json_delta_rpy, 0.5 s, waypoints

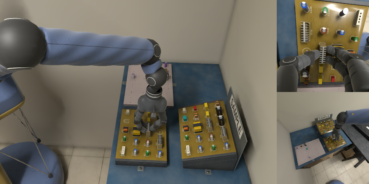R 385 -794 59, -6 5 -100, -64 77 8, 13, tips 0 -19 176, 15 17 178, -15 17 178. Base. Camera -195 -1270 928, 55 50 -67, 68 -73 0

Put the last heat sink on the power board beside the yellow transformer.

{"arm": {"position": {"x": -0.5, "y": 0.3, "z": -5.1}, "rotation": {"roll": 0.0, "pitch": -0.6, "yaw": 0.0}, "grip": 0.00, "thumb": {"thumb_x": 0.0, "thumb_y": 2.6, "thumb_z": -1.0}, "index": {"index_x": 0.0, "index_y": -1.2, "index_z": -0.9}, "middle": {"middle_x": 0.0, "middle_y": -1.2, "middle_z": -0.6}}}
